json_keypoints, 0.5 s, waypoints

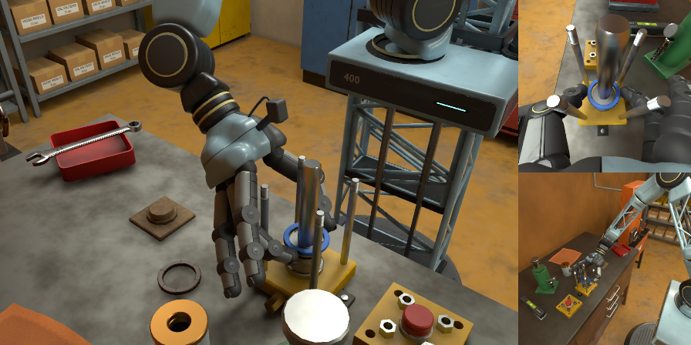R 621 114 982, 7 78 -62, 100 -7 2, 54, tips 0 -41 176, 30 110 168, 0 37 178, -30 109 168. Base. Camera 1010 342 1398, -65 -49 -58, -61 79 0
{"arm": {"points": [612.9, 19.9, 1055.9, 583.8, 116.7, 981.2, 658.1, 111.3, 982.4], "thumb": [0.0, -41.1, 176.1], "index": [30.3, 110.1, 168.1], "middle": [0.0, 36.7, 178.2], "ring": [-30.3, 109.4, 168.4]}, "base": [0.0, 0.0, 0.000]}

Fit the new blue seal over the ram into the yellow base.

{"arm": {"points": [612.9, 20.0, 1049.2, 591.2, 116.2, 974.6, 650.7, 111.8, 975.5], "thumb": [0.0, -38.1, 175.6], "index": [30.3, 109.1, 168.4], "middle": [0.0, 32.2, 178.0], "ring": [-30.3, 108.9, 168.8]}}
